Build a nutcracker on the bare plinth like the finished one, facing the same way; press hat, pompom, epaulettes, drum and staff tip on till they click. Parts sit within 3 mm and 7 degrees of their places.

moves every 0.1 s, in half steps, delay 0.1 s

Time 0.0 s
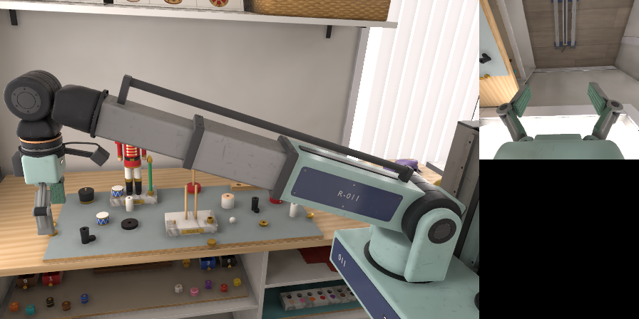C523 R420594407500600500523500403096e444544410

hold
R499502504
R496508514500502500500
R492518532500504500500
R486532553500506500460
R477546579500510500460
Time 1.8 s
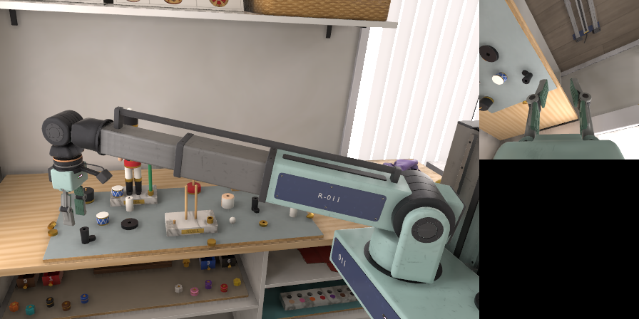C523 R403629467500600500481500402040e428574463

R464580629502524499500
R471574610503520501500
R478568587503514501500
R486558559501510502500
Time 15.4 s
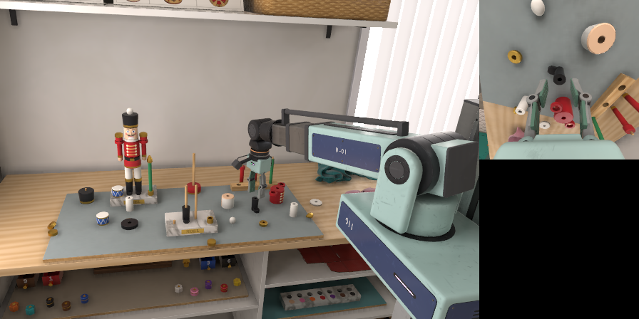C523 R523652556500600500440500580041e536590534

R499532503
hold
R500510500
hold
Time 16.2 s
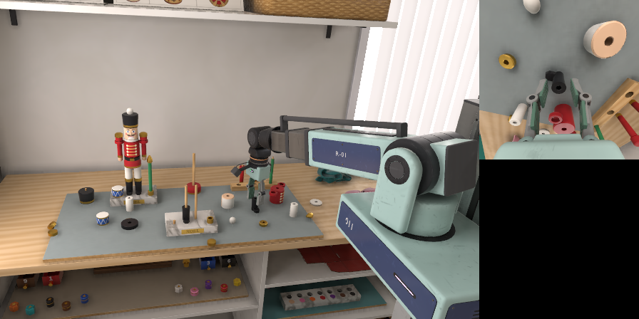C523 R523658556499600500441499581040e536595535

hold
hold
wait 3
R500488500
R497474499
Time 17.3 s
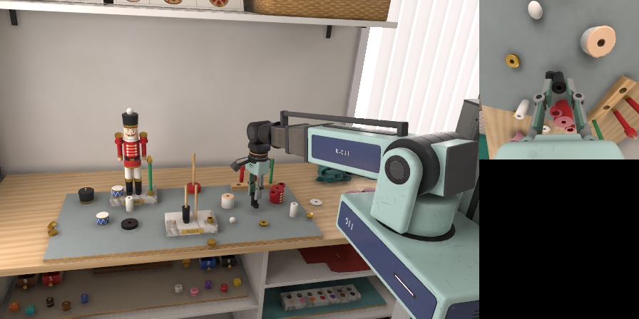C523 R522652555499600500441499581024e535590534

R389398429498510501500
R375398421498512501500
R370398416500512500500
R370400416500512500500
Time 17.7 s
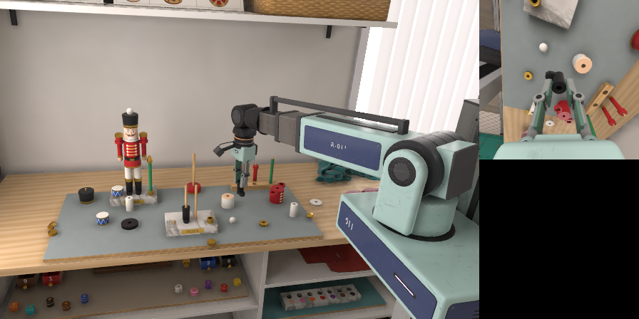C523 R506636545499600500445500584024e522577526

R373404419498512501500
R380410423498510501500
R397422435498508501500
R415436446498506501500
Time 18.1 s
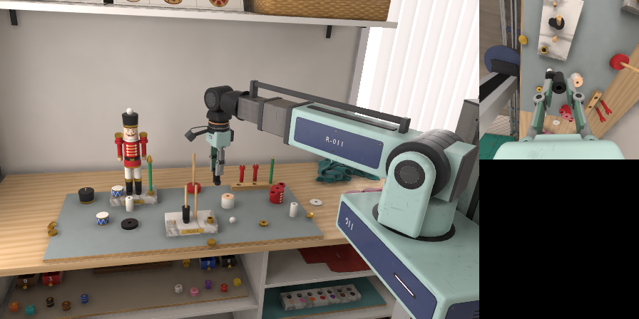C523 R487620533500600500451500587024e505564515

R438454459
R457468472
R475482483
R487490494
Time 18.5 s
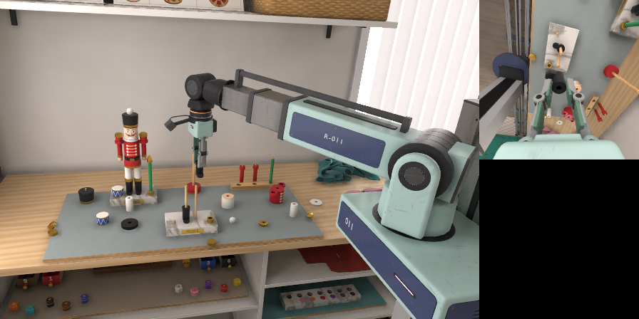C523 R475612525500600500453500588024e495557510

hold
hold
R500500500
hold
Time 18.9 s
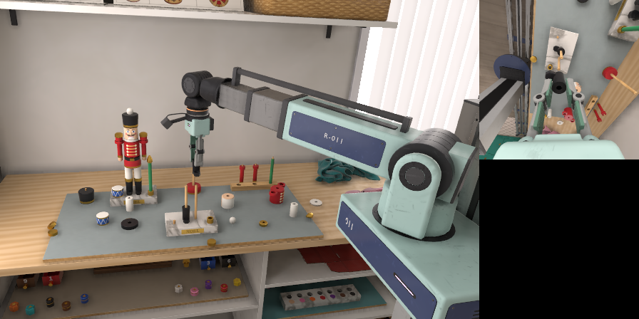C523 R474610524499600499453500588024e494556509

hold
R500510500
R500520500503502501500
R500538500
R501550497504502501500
R501550497504502501500
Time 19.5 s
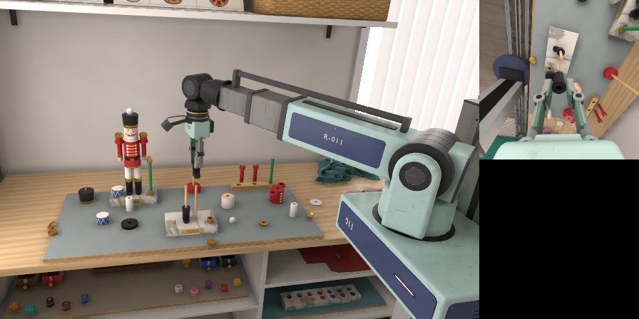C523 R474613524499600500453499589024e494558509

R501542497
R500532500
R500530500
R500540500
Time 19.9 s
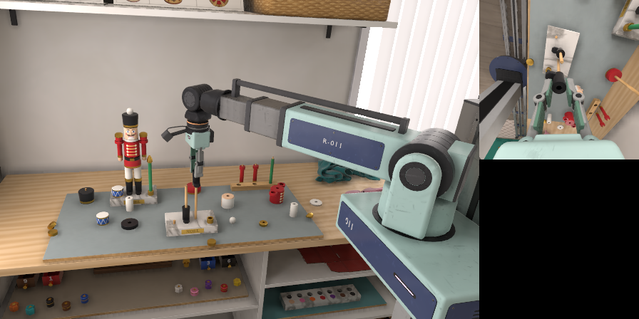C523 R474620524499600502454498589024e494564508

R500554500
R500572500
R501586502
R501594502
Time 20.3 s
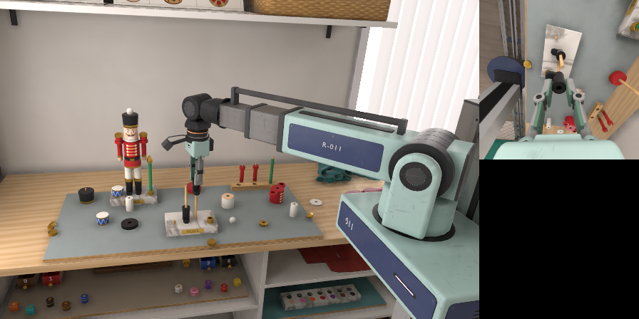C523 R474628524499600502454498589024e494570508

R500596500
R500588500
R500578500
R500560500
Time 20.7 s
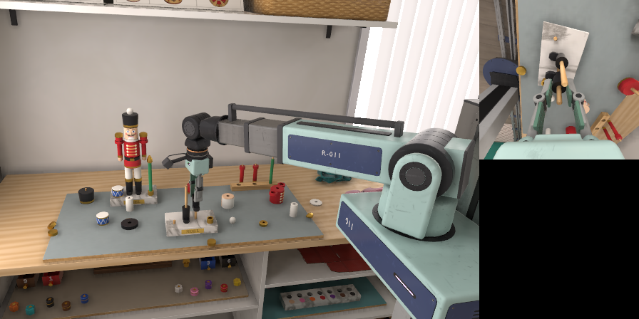C523 R474642524499600502454498589024e494582508

R500542500
R500524500
hold
hold
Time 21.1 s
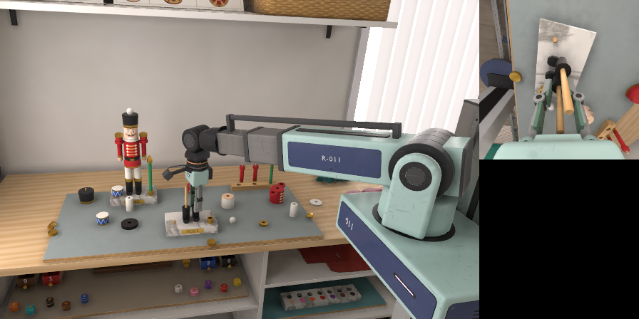C523 R474650524499600502454498589024e494589508

hold
hold
R500500500500500500510
hold
hold
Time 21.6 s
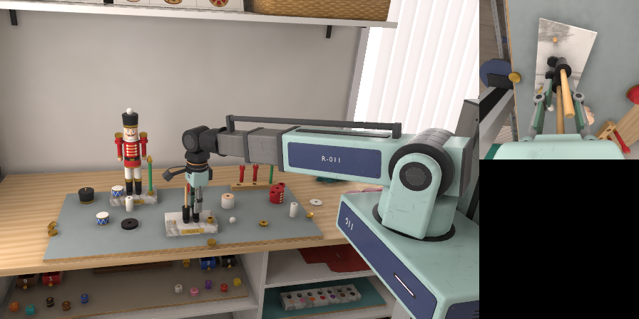C523 R474651524499600502454498589025e494589508

hold
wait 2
R500490500
R500478500
R500452500
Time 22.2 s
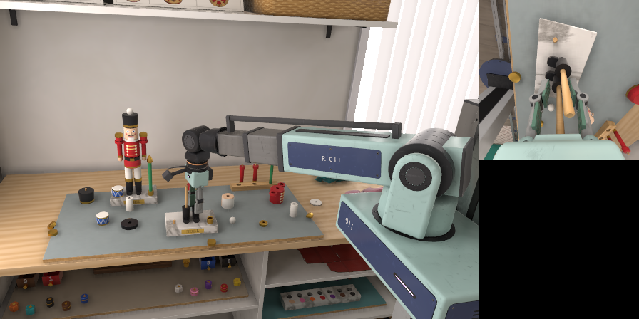C523 R474651524499600502454498589034e494589508

R500428500
R500402500
R500388500
R496390499
